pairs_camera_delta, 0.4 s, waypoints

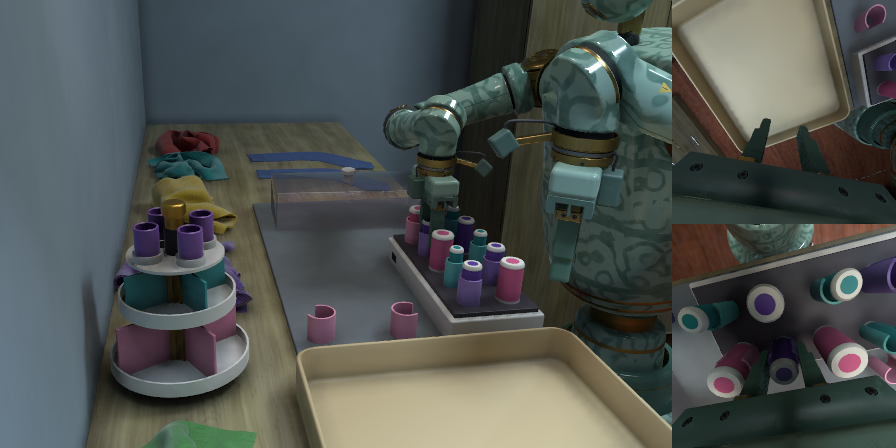R 169 22 1229, -4 93 36, 23 36 -91, 35. L 257 44 770, -4 93 35, 41 -31 86, 37. Base. Camera 1331, 4 -93 -36

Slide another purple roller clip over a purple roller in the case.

R: position x=+0 y=-1 z=+0 rotation rx=+0.0 ry=+0.5 rz=+0.1 grip=+14 | L: position x=-1 y=+0 z=+0 rotation rx=+0.0 ry=+0.1 rz=-0.2 | base forward=+0 left=+0 turn_left=+0.0
